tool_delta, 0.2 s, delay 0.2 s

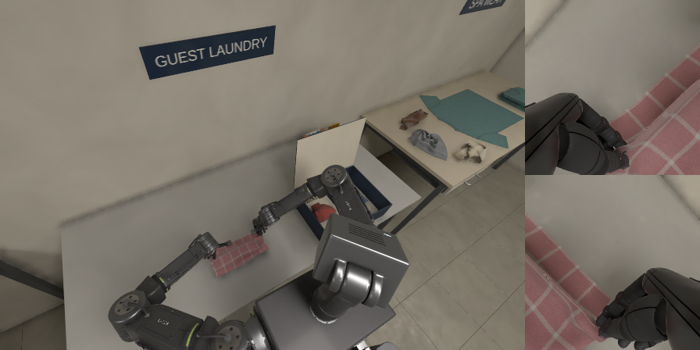R 39 1029 497, 18 94 -29, -50 34 79, 0, tips 12 37 105, 20 42 106, 3 43 107, -11 39 102, -23 40 92. L -163 1029 389, 15 94 -30, 41 -34 -85, 0, tips 12 -31 105, 18 -43 106, 4 -42 106, -10 -38 102, -24 -40 92. Base. Camera 1116, 4 77 64, 100 -5 0

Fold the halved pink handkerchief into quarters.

R499533516507500502500t502513495i498493497m501494497r500500500l500500500 L496468517493499501500t502484494i498510496m500505497r500500500l500500500 B500500500
